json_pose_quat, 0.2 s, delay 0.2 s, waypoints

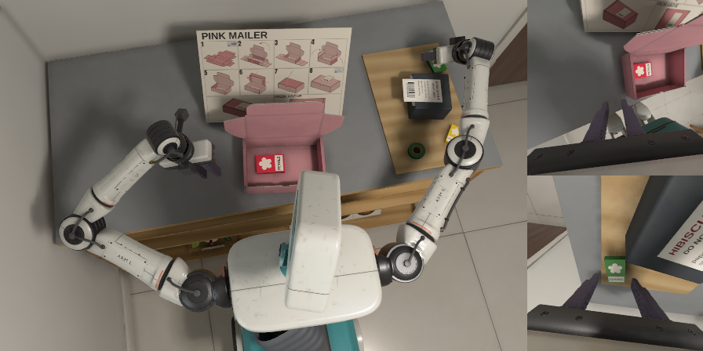R 693 -555 46, 52 1 -86, -2 100 0, 75. L 362 190 141, -2 -31 -95, -9 -95 31, 30. Base. Camera -81 110 1373, 32 -5 -95, -14 -99 0
{"right": {"position": [0.693, -0.555, 0.046], "rotation": [0.268, -0.008, 0.963, 0.001], "gripper": 0.075}, "left": {"position": [0.362, 0.190, 0.141], "rotation": [0.155, 0.987, -0.044, -0.006], "gripper": 0.030}, "base": [0.000, 0.000, 0.000]}

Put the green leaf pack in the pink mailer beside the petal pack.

{"right": {"position": [0.693, -0.556, 0.027], "rotation": [0.268, -0.010, 0.963, 0.001], "gripper": 0.038}}
